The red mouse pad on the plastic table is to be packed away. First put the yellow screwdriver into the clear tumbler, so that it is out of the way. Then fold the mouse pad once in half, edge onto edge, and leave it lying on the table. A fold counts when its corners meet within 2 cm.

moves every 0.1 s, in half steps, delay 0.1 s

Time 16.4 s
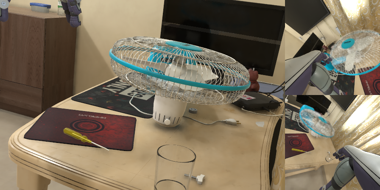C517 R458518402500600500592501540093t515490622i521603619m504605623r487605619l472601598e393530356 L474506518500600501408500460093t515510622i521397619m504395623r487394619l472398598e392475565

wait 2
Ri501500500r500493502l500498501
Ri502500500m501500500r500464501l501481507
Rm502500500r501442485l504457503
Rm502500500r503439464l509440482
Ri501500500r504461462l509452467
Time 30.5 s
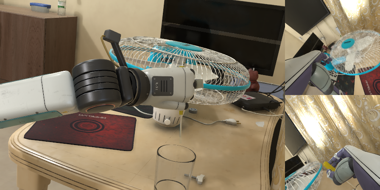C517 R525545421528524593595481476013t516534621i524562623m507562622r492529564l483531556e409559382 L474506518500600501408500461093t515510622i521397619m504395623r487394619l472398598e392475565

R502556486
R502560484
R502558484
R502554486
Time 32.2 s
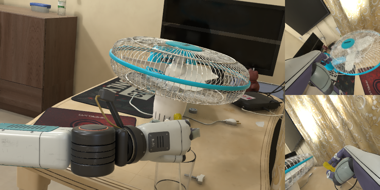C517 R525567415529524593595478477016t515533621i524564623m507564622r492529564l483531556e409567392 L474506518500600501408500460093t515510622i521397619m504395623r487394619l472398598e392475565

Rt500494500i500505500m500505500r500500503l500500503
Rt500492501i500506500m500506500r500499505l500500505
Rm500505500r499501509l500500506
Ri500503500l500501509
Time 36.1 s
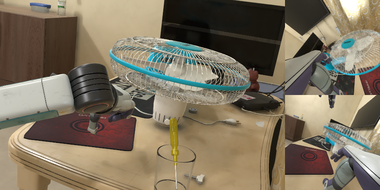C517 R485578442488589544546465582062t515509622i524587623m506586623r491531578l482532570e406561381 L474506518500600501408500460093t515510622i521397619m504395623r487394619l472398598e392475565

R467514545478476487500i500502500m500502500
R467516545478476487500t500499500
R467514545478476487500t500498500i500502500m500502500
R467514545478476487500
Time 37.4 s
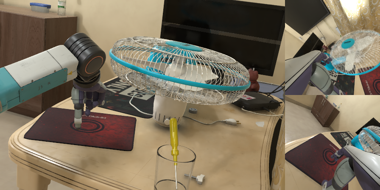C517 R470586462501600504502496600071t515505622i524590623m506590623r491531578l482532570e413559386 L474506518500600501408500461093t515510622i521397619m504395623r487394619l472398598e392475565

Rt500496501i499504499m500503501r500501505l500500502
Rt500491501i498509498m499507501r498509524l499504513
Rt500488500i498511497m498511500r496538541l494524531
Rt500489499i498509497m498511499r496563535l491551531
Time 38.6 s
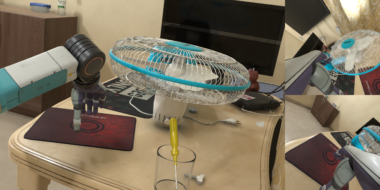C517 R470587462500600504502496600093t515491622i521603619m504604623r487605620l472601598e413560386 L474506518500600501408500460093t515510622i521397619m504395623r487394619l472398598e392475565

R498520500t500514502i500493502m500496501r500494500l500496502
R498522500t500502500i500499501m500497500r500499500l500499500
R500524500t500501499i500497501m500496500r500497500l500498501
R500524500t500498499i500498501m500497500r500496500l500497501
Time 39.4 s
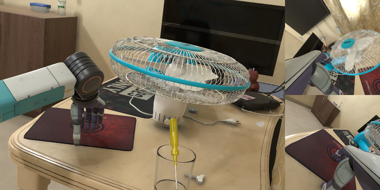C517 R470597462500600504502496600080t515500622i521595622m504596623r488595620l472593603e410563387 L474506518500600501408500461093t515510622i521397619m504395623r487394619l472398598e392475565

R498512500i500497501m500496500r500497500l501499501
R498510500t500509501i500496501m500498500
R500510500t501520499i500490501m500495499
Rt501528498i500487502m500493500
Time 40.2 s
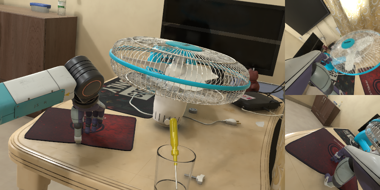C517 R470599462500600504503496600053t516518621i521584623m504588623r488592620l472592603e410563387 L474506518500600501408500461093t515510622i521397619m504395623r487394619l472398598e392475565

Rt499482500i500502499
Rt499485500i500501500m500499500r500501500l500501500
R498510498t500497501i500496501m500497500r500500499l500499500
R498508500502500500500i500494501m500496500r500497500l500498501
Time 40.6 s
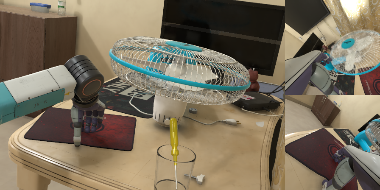C517 R470598463500600503503497600070t515505622i521591622m504589623r488590620l472590604e410563387 L474506518500600501408500460093t515510622i521397619m504395623r487394619l472398598e392475565

Rt500505500i500493500m500495500r500496500l500494502
R498510500t500509500i500496500m500495500r500495500l500494502
R498510502504500500500t500512500i500497500m500495500r500496500l500497501
Ri500495500m500495500r500495500l500496501
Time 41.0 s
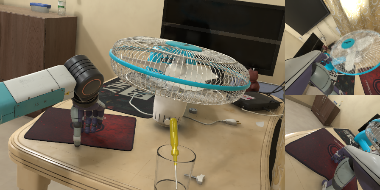C517 R470598462501600503503497600063t515506622i521584623m504583623r488585620l472584606e410563387 L474506518500600501408500461093t515510622i521397619m504395623r487394619l472398598e392475565

R498510504t500512500m500495500r500495500l500496501
R498510506506500502500t500512500m500495500r500495500l500496501
Rt500512500i500495500m500495500r500495500l500496501
R496510504t500512500i500495500m500495500r500495500l500495501
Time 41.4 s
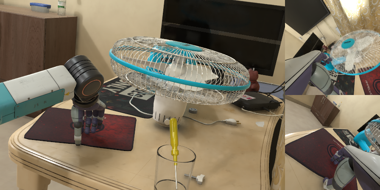C517 R470598463500600505503495600051t515512622i521579623m504577623r488580620l472580607e410563388 L474506518500600501408501461093t515510622i521397619m504395623r487394619l472398598e392475565

R496510504506498500500t500511500i500495500m500495500r500495500l500495501
Rt500511500i500495500m500495500r500494500l500495501
R498512506506500502500t500511500i500495500m500495500r500494500l500495500
R498512506506500502500t500510500i500495500m500495500r500494500
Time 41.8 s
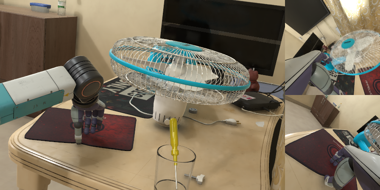C517 R470598463501600506503494600038t515518622i521572623m504571623r488573620l472574608e410564387 L474506518500600501408501460093t515510622i521397619m504395623r487394619l472398598e392475565

R498512506506500500500t500512500i500495500m500495500r500494500l500496500
R498512506508500500500t500512500i500495500m500495500r500494500l500494500
Rt500514499i500495500m500495500r500494500l500494500
R496514504506500502500t500508499i500494499m500495500r500494500l501494500
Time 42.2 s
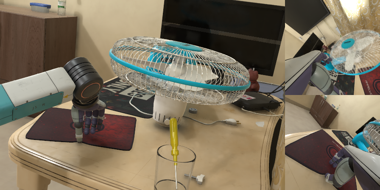C517 R470598464501600509503491600026t515524623i521566623m504564623r488565620l472567608e409564388 L474506518500600501408501461093t515510622i521397619m504395623r487394619l472398598e392475565

Rt500508499i500494499m500495500r500495500l501495500
R496512504t501506499
R498510504t501505500m500497500r500497500l500497500
Rt501505500l500498500
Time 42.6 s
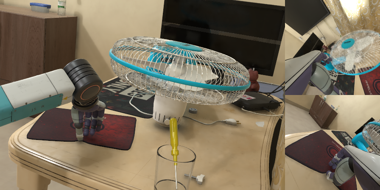C517 R470598464500599511503489599013t514531622i521560622m504559623r488560620l473562608e409565388 L474506518500600501408500461093t515510622i521397619m504395623r487394619l472398598e392475565

R496508504t501505500m500498500r500498500l500497500
Rt500506500m500498500r500498500
R498508502500498500500t501507500m500495500r500495500l500495499
R498506502t501505500m500494500r500494500l500494499
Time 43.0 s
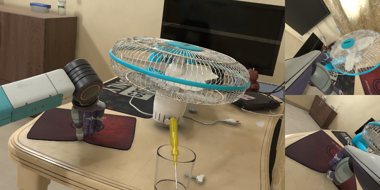C517 R470598464501599511503489599010t514533623i521559622m504557623r488557620l473558608e409565388 L474506518500600501408500460093t515510622i521397619m504395623r487394619l472398598e392475565

Rt501502499m500494499r500494500l500496499
Ri500504501m500493499r500494500l500499500
Rt501509497i500502500m500498498r500501500
Rt502518494i500496499m500497498
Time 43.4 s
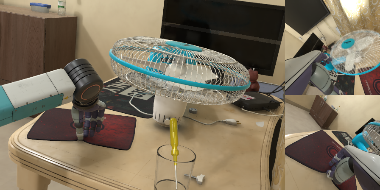C517 R470598464501599511502489599008t515533623i521561622m504550623r488549620l472554607e409565388 L474506518500600501408500461093t515510622i521397619m504395623r487394619l472398598e392475565

R498502506498500500500t503526490i500490497m500496497
R498494510494502498500t503525489i500489497r500501500
R498482516488500496500t503520491
R499468520480500495500t502511494r500499500
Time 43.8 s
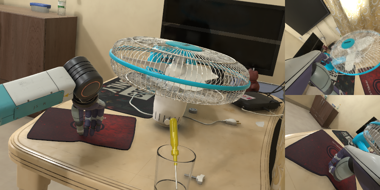C517 R470597466501600507503493600000t516549618i521558622m504549621r488553620l472554607e409564388 L474506518500600501408500460093t515510622i521397619m504395623r487394619l472398598e392475565

R499468518480500495500i499493498m501497499
R498476512486502496500t499493504i500503501m500500502r500496500l500497499
R498486508492502498500t499495505i500502501m500503502r500500499l500499500
Rt499496504i500501500
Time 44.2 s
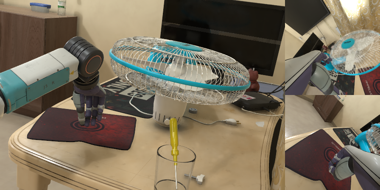C517 R470592468505600494503506600000t516547619i521559622m504548622r488550620l472552607e415562391 L474506518500600501408500460093t515510622i521397619m504395623r487394619l472398598e392475565

Ri500497499r500502500
hold
Ri500501500
Rt499499500
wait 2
Rt499495500i500496500m500504500r500503500l500503500
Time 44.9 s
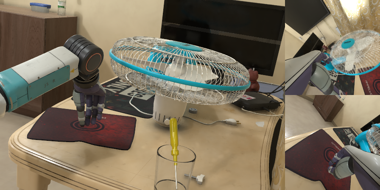C517 R470591469505600493503507600000t516545622i521560622m504551623r488552620l472553607e416561391 L474506518500600501408500461093t515510622i521397619m504395623r487394619l472398598e392475565

R500502500t499492500i500499500m500507501r500505499l500507501
R500502498502500500500t499496500i500497500m500504500r500504500l500504501
R498502498504500502500t500495500i500502500m500505499r500505500l501505500
R500502498t500499500i500499500m500501499r500502500l500502500
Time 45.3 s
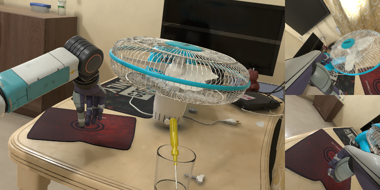C517 R470592469505600494503506600003t515539622i521558622m504557623r488556619l472558608e416562391 L474506518500600501408500460093t515510622i521397619m504395623r487394619l472398598e392475565

R500504500t500496500i500503501m500504500r500504500l501503500
R500504500502500500500t500499500i500501500m500501500r500501500l500501500
R498504498t500496500i500504501m500503500r500504500l500504500
R498504498502500502500t500499500i500502500m500501500r500501500l500501500
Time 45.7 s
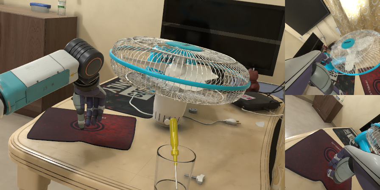C517 R470593469504600496503504600009t515536622i521559622m504560623r488560619l473561608e415562391 L474506518500600501408500460093t515510622i521397619m504395623r487394619l472398598e392475565

R500504498502500502500t500496500i500503501m500504500r500504500l500504500
R500502498502500502500t500499500m500501500r500501500l500501500
R500502500504500500500t500496500i500504500m500504500r500504500l500504500
R500502500t500499500m500501500r500501500l500501500
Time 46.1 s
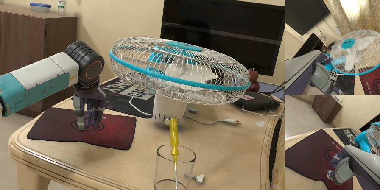C517 R470594468503600498503502600015t515533622i521563623m504562623r488563619l473564608e414562391 L474506518500600501408500460093t515510622i521397619m504395623r487394619l472398598e392475565

R500504498502498502500t500496500i500503500m500504500r500503500l500504500
Rt501500500m501500500r500499500l500501500
R500502500502500500500t500496500i500502500m500503500r500503500l500503500
R500502500502500500500t501500500i500501500m500499500r500501500l500499500
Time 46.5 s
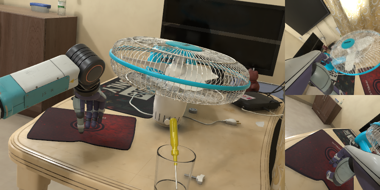C517 R470594468502600499503501600020t515531622i521566623m504565623r488565619l472567608e414563391 L474506518500600501408500461093t515510622i521397619m504395623r487394619l472398598e392475565

R498504498502500502500t500496500i500502500m500503500r500504500l500503500
R500504498502500502500t500499500i500501500m500501500r500501500l500501500
R500504498502500500500t500496500i500502500m500504500r500503500l500504500
R498504500502500500500t500499500i499500500m500501500r500499500l500501500
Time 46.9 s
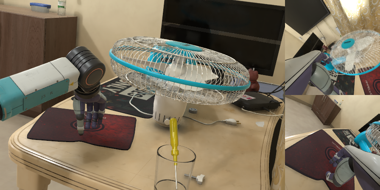C517 R470595468501600501503499600025t515528622i521568623m504567623r488568619l472569608e413563391 L474506518500600501408500461093t515510622i521397619m504395623r487394619l472398598e392475565

R498502498502500502500t500497500i500503500m500503500r500503500l500503500
R500502498504500502500t500501500i500501500m500499500r500501500l500501500
R500504498t500497500i500503500m500503500r500504500l500503500
R500506500t500494500i500506500m500506500r500506500l500506499
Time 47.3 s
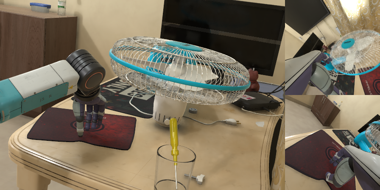C517 R470596468500600503503497600028t515526622i521570623m504569623r488570619l472572608e412564390 L474506518500600501408500461093t515510622i521397619m504395623r487394619l472398598e392475565

R500510500t500490500i500509500m500510500r500509500l500509499
R500514500t500489500i500510500m500511500r500511500l500509498
R500512500t500488500i500511500m500511500r500511500l500509498
R498510500t500484500i500511499m500511500r500511500l500508498
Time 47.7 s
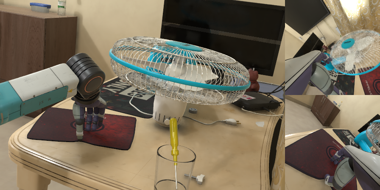C517 R470598468501600504503496600046t515519621i521580623m504580623r487581620l472582606e412564390 L474506518500600501408500460093t515510622i521397619m504395623r487394619l472398598e392475565

R498510498t500481500i500509499m500509500r500509500l500508497
Rt500479500l500506498
Rt500478500
Rt501478500
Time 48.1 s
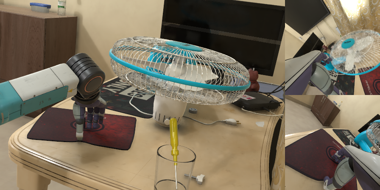C517 R470598468501600504503496600063t515512621i521590623m504590623r487591620l472591604e412564391 L474506519500600501408500461093t515510622i521397619m504395623r487394619l472398598e392475565

Rt501479499
Rt501480499
Rt501481499
Rt500490500i500498500m500498500r500498500l500498501
R498510494502500502500t500497500i500497500m500497500r500497500
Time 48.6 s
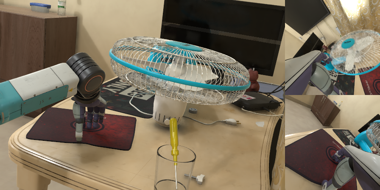C517 R470598469501600503503497600071t515504622i521591623m504591623r487591620l472591603e412564391 L474506519500600501408500460093t515510622i521397619m504395623r487394619l472398598e392475565

Rt500501500i500495500m500495500r500496500l500496501
R500510498t500504500m500496500r500496500
Rt500507501i500495501m500495500r500496500l500497501
R498508502504500500500t500501501i500495501m500499500r500495500
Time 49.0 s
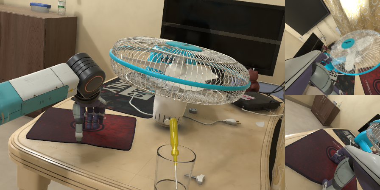C517 R470598468500600503503497600065t515506621i521586623m504586623r487587620l472587605e412564391 L474506518500600501408500461093t515510622i521397619m504395623r487394619l472398598e392475565

Rt500507500i500492500m500498499r500492500l500496501
R498510502t500502500i500501500m500498500r500499500l500502499
R498510504t500501500i500500499m500495500r500498500l501500500
Ri500500499r500496500l500497501
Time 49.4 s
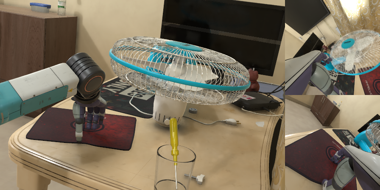C517 R470598468501600504503496600060t515507622i521579623m504583623r487581620l472585605e412564391 L474506518500600501408501460093t515510622i521397619m504395623r487394619l472398598e392475565

R498510506506498502500i500496500m500495500l500494502
Ri500495500m500495500r500495500l500492502
R496512504506500500500i500495500m500495500r500494500l500491501
R496512506i500495500m500495500r500494500l500495501
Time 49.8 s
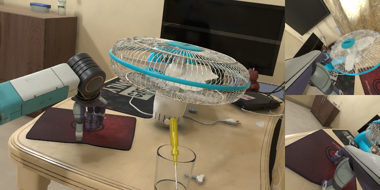C517 R470598469500600505502495600058t516505622i521578623m504577623r488577620l472580607e412564391 L474506518500600501408501460093t515510622i521397619m504395623r487394619l472398598e392475565

R498512506506500500500i500494500m500495500r500494500l500495501
R498512506508500502500m500495500r500494500l500494500
Ri500495500m500495500r500494500
R496514506508498500500i500495500m500495500r500494500l501496500
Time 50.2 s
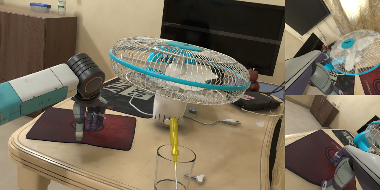C517 R471598469501600506503494600053t516503623i521571623m504571623r488569620l472572608e412565391 L474506518500600501408501461093t515510622i521397619m504395623r487394619l472398598e392475565

R496514506510498500500i500495500m500495500r500494500l501495500
R496514506i500495500m500495500r500495500l500494500
R496516506508500502500t499504499i500495499m500495500r500496500
R496514508i500495499m500495500l500496500
